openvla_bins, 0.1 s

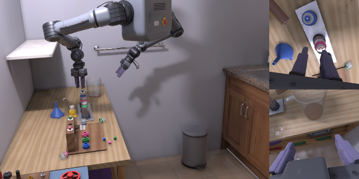R -126 -122 2123, -61 78 15, -15 -31 94, 94. L -359 -22 1818, 3 95 32, 94 8 -32, 30. Base. Camera 717, -3 -95 -31

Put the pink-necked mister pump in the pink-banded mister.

128 128 128 128 128 128 255 129 132 110 128 118 125 84 128 128 128
